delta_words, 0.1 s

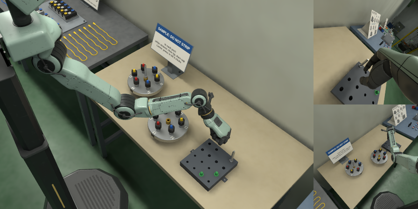R 296 1313 919, 0 100 -1, 80 0 -61, 11, tips 20 35 148, 21 77 150, 8 52 90, -13 49 80. Base. Camera 2328, 0 75 66, 100 0 0

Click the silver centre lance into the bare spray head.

R left 2 up 1 tipaway 0 open 1t500500500i500500500m500500500r500500500 B520500493
